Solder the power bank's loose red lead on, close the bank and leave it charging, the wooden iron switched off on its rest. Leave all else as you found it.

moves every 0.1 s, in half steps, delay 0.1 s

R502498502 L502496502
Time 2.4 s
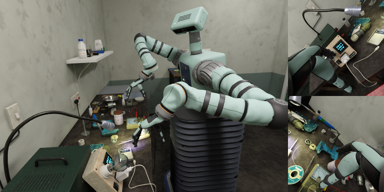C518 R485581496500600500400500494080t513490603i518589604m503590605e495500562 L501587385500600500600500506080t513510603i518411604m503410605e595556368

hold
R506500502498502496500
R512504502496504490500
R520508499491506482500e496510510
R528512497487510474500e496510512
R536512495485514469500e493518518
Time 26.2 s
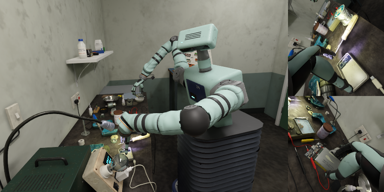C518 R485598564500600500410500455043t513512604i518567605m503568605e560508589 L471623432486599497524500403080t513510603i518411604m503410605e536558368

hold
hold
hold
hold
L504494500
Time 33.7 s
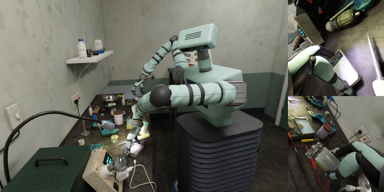C518 R485598564500600500410500455043t513512605i518567605m504568605e560507589 L481633440512599494545500589080t512514602i518411604m503412606e515549409

L500494496500462500500e503466566
L500496496500462500500e504480556
L502498498500462500500t498488503i500511503m501507501e504490554
L502500500500462500500e504500546
L502502500500466500500e503506538
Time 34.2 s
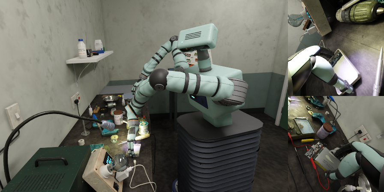C518 R485598564500600500411500455043t513512605i518567605m504568605e560507589 L481633440514599499509500600080t514512602i517410603m503411605e516539426

L502500498500480500500
hold
Lt502486504i499508502
hold
Lt502490503i500506501m500504500
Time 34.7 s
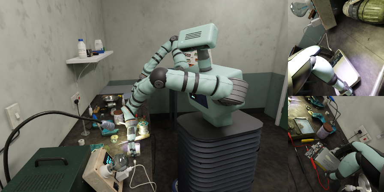C518 R485598564500600500411500455043t513512605i518567605m504568605e560507589 L481634440513599501493500600080t511514602i518412604m504412606e517539431

Lt500497501i500502501m500501500
Lt499501500i500499500m500499500
Lt499501499i500499499m500498500
Lt499502499i500499499
Lt500503498i500498498m500497498
Lt500505497i500493496m500491495
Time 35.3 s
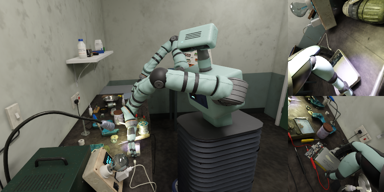C518 R485598564500600500411500455043t513512605i518567605m504568605e560507589 L481634440513599501493500600080t511517600i518410603m504410605e517539431

Lt502507495i500490494m500488492
Lt501504497m500491494
Lt503502499m500495497
Lt504500499i500498499
Lt499499499
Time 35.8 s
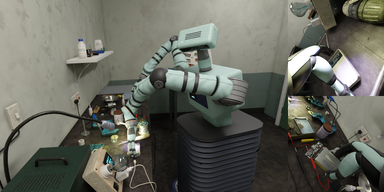C518 R485598564500600500410500455043t513512605i518567605m504568605e560507589 L481634440514599501493500600080t513523597i518400597m504399598e517539431

Lt499499499
hold
hold
L504488498
L504478498500502500500
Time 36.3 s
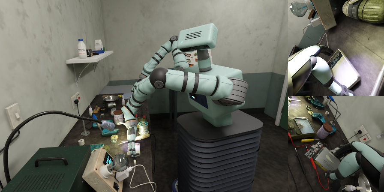C518 R485598564500600500410500455043t513512605i518567605m504568605e560507589 L481634440514599501493500600080t513522596i518399597m504398598e517539431

L504474498500510500500
L504472498500524500500t500501500e503480482
L502468496500544500500e505472476
L504468492500560498500e509464468
L505468486500568500500e510462460
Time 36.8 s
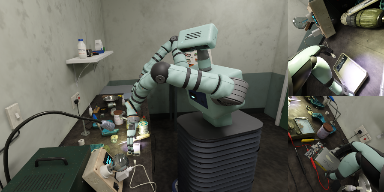C518 R485598564500600500411500455043t513512605i518567605m504568605e560507589 L481627439514599498519500598080t513523596i518399597m504398598e518532427

L507472482500572500500e512466449
Rm499495498 L509472478500572500500e516466439
L509474476500572500500e517474429
L509474470500572500500e523480411
Rt501519497 L511476462500572500500e528490399
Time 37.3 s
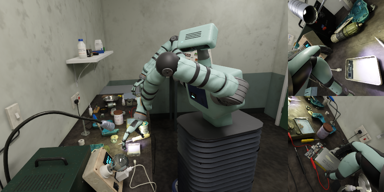C518 R485598564500600500411500455043t513512605i518567605m503568605e560507589 L482620434509599489577500564080t513523596i518399597m504398598e523522412

Ri500486498m500494499 L510478458502572500500e538494392
L512480457502572502500
L512482457502570504500
Rt501520496 L508484458506566506500
L507488462514560509500
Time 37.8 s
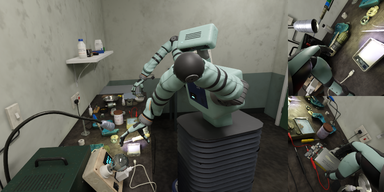C518 R485598564500600500411500455043t513512605i518567605m503568604e560508589 L485614423499599487600501501080t513523596i518399597m504398598e534520383

L505492464519556513500
L503494464521554515500
L503494466521548513500
L503496478514528507500
hold
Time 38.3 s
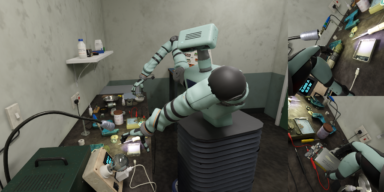C518 R485598564500600500411500455043t513512605i518567605m503568604e560508589 L485613415485599507588516455080t513523596i518399597m504398598e553528360

Rt501519497i500487498m500495500
L500498500500500500500
hold
hold
Rt501517497i499488498
R504498496500500498500t501516497i499489498
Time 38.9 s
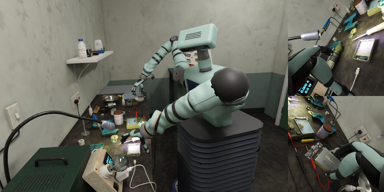C518 R485598564500600500411500455043t512512605i518567605m503568605e560508589 L485613414485599508587517453080t513523596i518399597m504398598e555529359

R503502486500500496500m501495499
R505508476498502492500e472498495
R507512466497502486500t501518497i500488499e468502499
R506514460495502484500t501520496i500487498m500495499e464508501
R506514456495502484500e466518509
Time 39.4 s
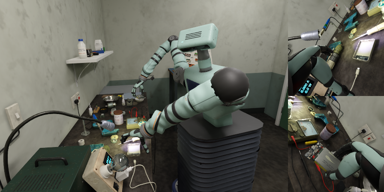C518 R486601559507600499410506456043t512512604i518567605m504568605e555507588 L485613414485599508587517453080t513523596i518399597m504398598e555529359

R508514454495502482500e471536529
R510514448493504478500e472566551
R510512444493504476500e466592561
R508512442493504476500t502518497i499487498m500494499e456600554
R508510442493504476500e445592536
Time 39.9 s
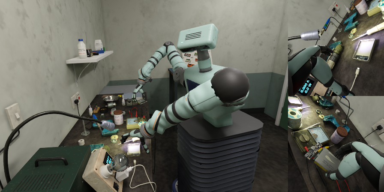C518 R489605545526596494412521458043t512512604i518567605m504568605e547520597 L485613414485599508587517453080t513523596i518399597m504398598e555529359

R508510438493502474500e435578517
R509508430493500470500e424566499
R509508424491500464500e415558483
R507506422491500464500e415550473
R503502432491500470500t503517497i499488498m500495499e427542469
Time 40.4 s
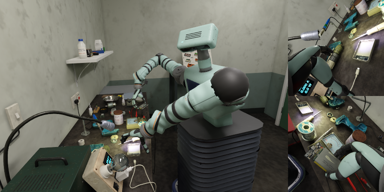C518 R491608527551585487420542457043t512512604i518567605m504568605e529540600 L485613414485599508587517453080t513523596i518399597m504398598e555529359

R502498450493500478500e447528472
R501498470495500486500
R501496486498500494500t502519497i500487498
hold
hold
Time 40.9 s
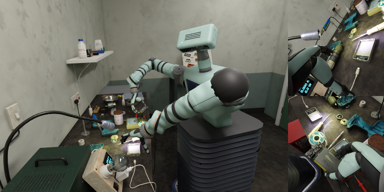C518 R492609515566573484429554455043t513512604i517567605m503568605e517546595 L485613414485599508587517453080t513523596i518399597m504398598e555529359

hold
R502498496500500502500
R499496486502500506500t501519496i500486498m500494499
R497496470507500514500
R496494454511502524500
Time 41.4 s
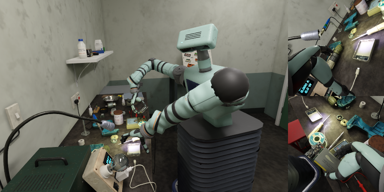C518 R491609513565575485428553455043t513512605i518567605m503568605e516547594 L485613414485599508587517453080t513523596i518399597m504398598e555529359

R492490440515506531500
R485484433517512535500
R481478427519516537500t500518497i499487498m500495499
R477470421522522541500
R473460415524526543500
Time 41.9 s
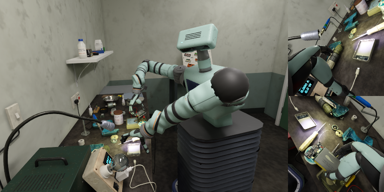C518 R487607498540591493412536468043t513512604i518567605m503568605e503548582 L485613414485599508587517453080t513523596i518399597m504398598e555529359

R473450411526526541500
R477444413527524537500
R483442423523518529500
R487444434519512523500e494454390
R494456452515508517500e499474420
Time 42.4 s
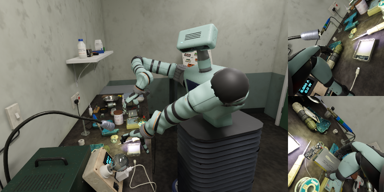C518 R479595475507599510401508494043t512512604i517567605m503568605e489535546 L485613414485599508587517453080t513523596i518399597m504398598e555529359

R499472472508504510500
R500488492502500504500
R500494502
hold
R502496502
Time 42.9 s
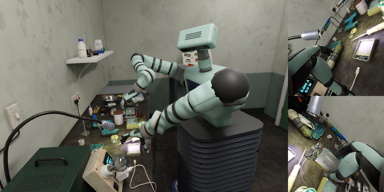C518 R477589468499599517400500497043t512512604i517567605m503568605e490530534 L485613414485599508587517453080t513523596i518399597m504398598e555529359

R502498500
R504520490
R507544478
R509554472
R507556472
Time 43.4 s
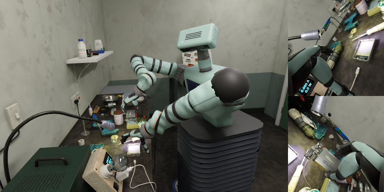C518 R478594465499598517400500497043t512512604i517567605m503568605e489533530 L485613414485599508587517453080t513523596i518399597m504398598e555529359

R507556472500500502500
R509554472e495550462
R509554472
R507554474t502518497
R505534486
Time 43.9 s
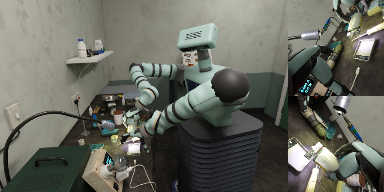C518 R480610457499598518400499498043t512512604i517567605m503568605e488544519 L485613414485599508587517453080t513523596i518399597m504398598e555529359

hold
hold
R502496502
hold
hold
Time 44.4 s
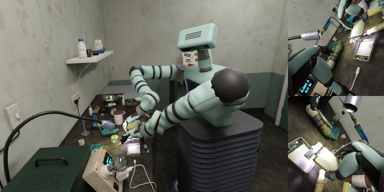C518 R480615455499598518400499497043t512512604i517567605m503568605e488548517 L485613414485599508587517453080t513523596i518399597m504398598e555529359

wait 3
R500494504
hold
R502496502
hold
hold
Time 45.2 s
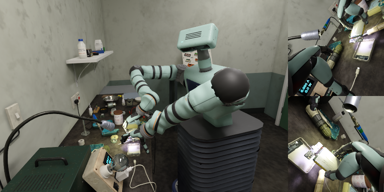C518 R480615455499598518400499497043t512512604i517567605m503568605e488548517 L485613414485599508587517453080t513523596i518399597m504398598e555529359

R504514490
R505532478
R505536472
R503534474498500502500
R503530482
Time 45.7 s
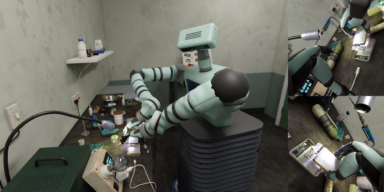C518 R480622450499598518400499498043t512512604i517567605m503568605e488552512 L485613414485599508587517453080t513523596i518399597m504398598e555529359

R504524490
R504516496
R502512500
R502510500
R502506500
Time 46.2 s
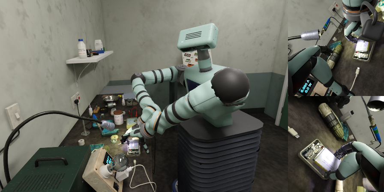C518 R481628447498598517400498498043t512512604i517567605m503568605e490558509 L485613414485599508587517453080t513523596i518399597m504398598e555529359

R502504500
R502502498
R502498496
R502498496
hold
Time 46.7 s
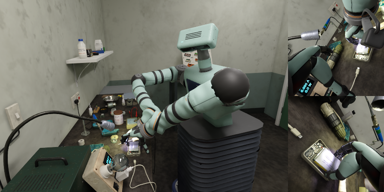C518 R481630446498598517400498498043t512512604i517567605m503568605e490559507 L485613414485599508587517453080t513523596i518399597m504398598e555529359

Rt501514498i500490499m500496500
Rt500505500i500497500m500499500
Rt500499500i500501500m500501500
Rt500499500i500501500m500501500
Rt500499500i500502500m500502500
Rt500498500i500502500m500503500
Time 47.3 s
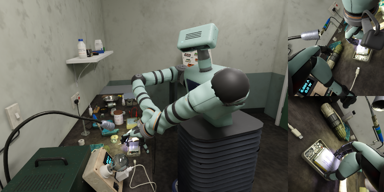C518 R481630446498599517400498498046t512510605i518569605m503569605e490560507 L485613414485599508587517453080t513523596i518399597m504398598e555529359

Rt500494500i500505500m500505500
Rt500495500i500503500m500503500
Rt500497500m500501500
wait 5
Rt501498500i500502500m500502500
R502490502
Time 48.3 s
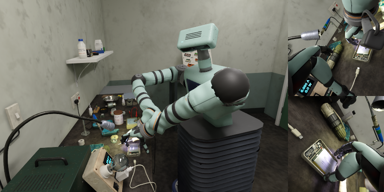C518 R481630446498599517400498498055t512505605i518573605m503573605e490560507 L485613414485599508587517453080t513523596i518399597m504398598e555529359

R502482502t500497500i500503500m500503500
R502472502t500495500i500505500m500505500
R502462504t500497500i500503500m500503500
R502456504t500493500i500507500m500507500
R500454502t500494500i500507500m500506500
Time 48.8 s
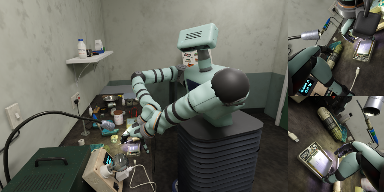C518 R481623446498599517400498497065t513500605i518578606m503578605e490556508 L485613414485599508587517453080t513523596i518399597m504398598e555529359

R502468502t500495500
R502486502i500502500
hold
hold
Li500499500
Lt514491504i501496498m500498500
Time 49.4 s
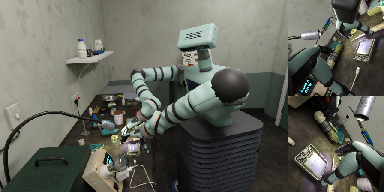C518 R481618446498599517400498498077t512494605i518585606m503584605e490551508 L485613414485599508587517453080t513523596i518399597m504398598e555529359

Lt540467503i502491495m500494499
Lt553441491i503489492m500482494
Lt540422474i504487489m500477489
Lt505420464i503490491
Lt484442471i502492493
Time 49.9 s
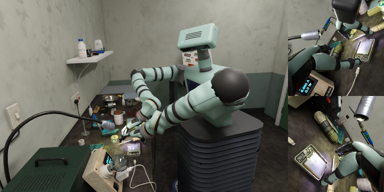C518 R481618446498599517400498498077t512494605i518585606m503584605e490551508 L485613414485599508587517453075t567472591i521388589m504381593e555529359

Lt484471485
Lt489493499i497507507m500504505
Lt492509509i492532522m499538519
Lt486522512i492560525m500576505
Lt477533508i495567514m501581474
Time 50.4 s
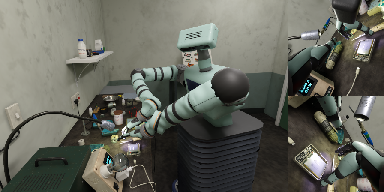C518 R481618446498599517400498498077t512494605i518585606m503584605e490551508 L485613414485599508587517453020t553419566i519389592m504382595e555529359

Lt471536497i499551502m502553458
Li501525497
Lt486516494i500506499
Lt495506496i500499500m500501496
R502498504496500500500 L500500508500500502500t496502497i500501500
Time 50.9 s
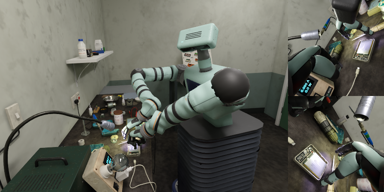C518 R481618446498599517400498498077t512494605i518585606m503584605e490551508 L485613414485599508587517453000t523460572i514459605m505463564e555529359

R500500508484498499500 L496516542504504508500t498502498m500500499
R501504514472498497500e482530557 L489532576509508516500e462586495
R499506520468498497500e483536567 L487546583511508520500e458604500
R499506520466498497500 L491550570511506518500t499500500
R501506518464498499500 L496532542508504512500
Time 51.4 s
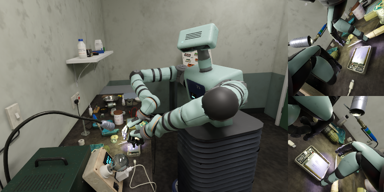C518 R481620447499600500400499496077t513494605i518585606m503584605e487556519 L483620427477596514583527451000t518463567i515460605m505463563e548544359

R503508516466500499500 L501508516
R503510516466498497500
R501514514466498497500 L502498502500500500500
R500524506470498499500 L500498502
R500536498478498499500
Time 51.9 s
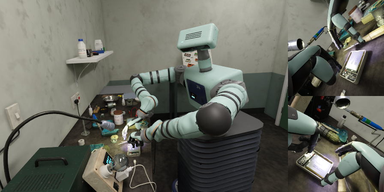C518 R481622450501596471400500495077t513494605i518585606m503584605e486566537 L482624432472594517580533450000t518463568i515460605m505463563e546553359

R502536492488500498500
R504532488t500502500i500498500m500497500
R504524488498500500500t500508500i500492500m500492500
R504514492t500511500i500489500m500489500
Rt500504500i500498500m501500500
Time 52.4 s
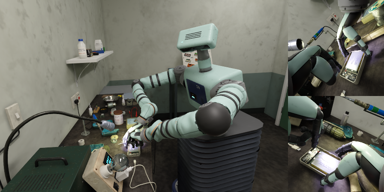C518 R480632447503591458400501494071t513497605i518581606m503581605e488576539 L482624432472595517580533450000t518463568i515460605m505463563e546553359

Rt500504500i500499500m500498500
R502500502t500509500i500495500m500496500
Rt501516500i500489500m500493500
hold
Rt501516499i499489500m500491500
hold
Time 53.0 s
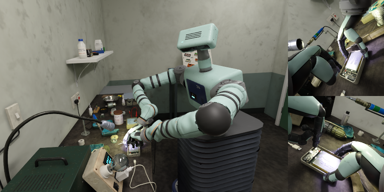C518 R480633447502590457400500494059t513504605i518576606m504577605e488576538 L482624432473595517580533450000t518463568i515460605m505463563e546553359

Rm499492500
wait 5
L500498502
hold
hold
hold
L502514502
L500530502
L500532502
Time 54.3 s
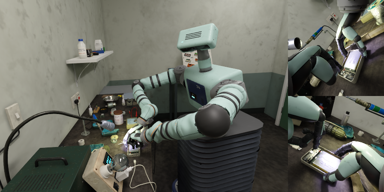C518 R480633447502590457400500494059t513504605i517576606m504577605e488576538 L481627432472595517580533450000t518463568i515460605m505463563e546554359

L502526502
L502516502
L500508500
L500504500
L502500502
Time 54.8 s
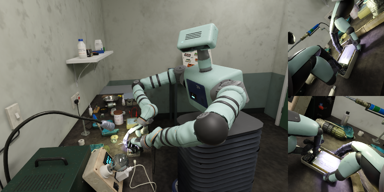C518 R480633447502590457400500494059t513504605i517576606m504576605e488576538 L481633432472595517580533450000t518463568i515460605m505463563e545560359

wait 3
L502498502
L502500502
hold
L502502500
hold
L502500500
hold
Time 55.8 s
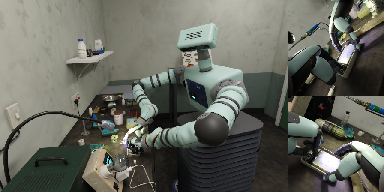C518 R480633447502590457400500494059t513504605i517576606m504577605e488576538 L482633432472594517580533450000t518463568i514459605m505463563e546561359

Rt500515499i501490500 L500500498
L502500498i500502499
L502500498
L502500498
L500500496498500500500
Li500504499
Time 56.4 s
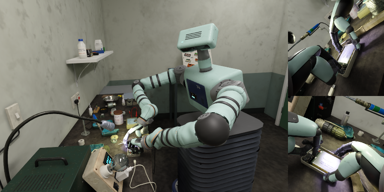C518 R480633447502590457400500494059t513504605i518576606m504576605e488576538 L482633432472594517580533450000t518463568i514459605m505463563e546561359

L498500496
L500500496i500503499
Li500502499
L502498498
L502500496i500501500
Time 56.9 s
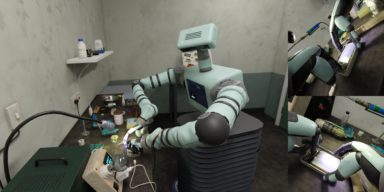C518 R480633447502590457400500494059t513504605i519576606m504576605e488577538 L481633431472595517580532450000t518463568i515461604m505463563e546561359

Li500501499
hold
L502500498i499500500
Li500499500
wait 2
L500486506i500499500
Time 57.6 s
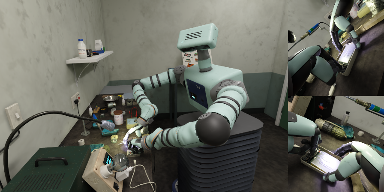C518 R480633447502590457400500494059t513504605i519576606m504576605e488577538 L482633431472595517580532450000t518463568i515460604m505463563e546561359

L499476516
L499468528
L499466536i500499501
L501476526
L500490510
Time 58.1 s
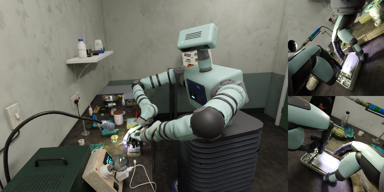C518 R480633447502590457400500494059t512504605i519576605m504576605e488576538 L481627437472595517580532450000t518463568i515461604m505463563e543557361

hold
hold
L502508488
L503520476
L505522474502498502500
L505520482
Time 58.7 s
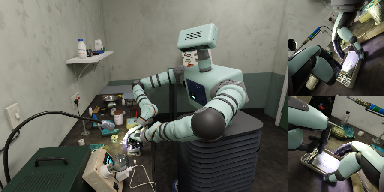C518 R480633447502590457400500494059t512504605i519576605m504576605e488576538 L481629435472595517580532450000t518463568i515460604m505463563e544558360

Rt502516500i499490500 L502514492
L500510498
hold
hold
Li500501500
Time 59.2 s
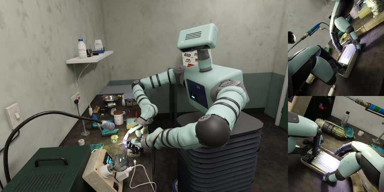C518 R480633447502590457400500494059t513504605i518576605m504576605e488576538 L481633432472594517581533451000t518463568i515460604m505463563e546562359

hold
L502498502
L502500502i499499500
hold
L502500500
hold
Li499498501
L502502500
hold
